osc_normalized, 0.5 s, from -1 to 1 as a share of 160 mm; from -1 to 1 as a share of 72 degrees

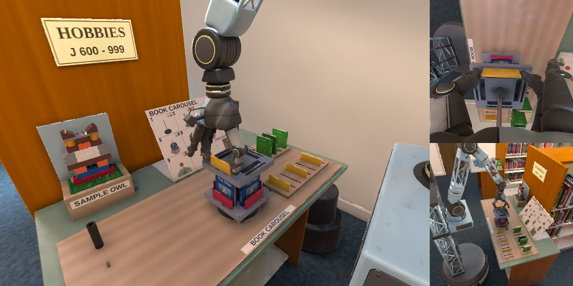R 515 75 206, -1 1 -100, 99 -12 -1, 79, tips 0 -53 176, 30 102 174, 0 50 178, -30 95 175. Camera 182 450 499, 62 -66 -43, -74 -67 -5

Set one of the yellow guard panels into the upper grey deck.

[0.000, 0.000, 0.000, 0.000, 0.000, 0.000, -0.28, 0.000, -0.065, 0.000, 0.000, 0.078, -0.058, 0.000, 0.079, 0.000, 0.000, 0.114, -0.057]
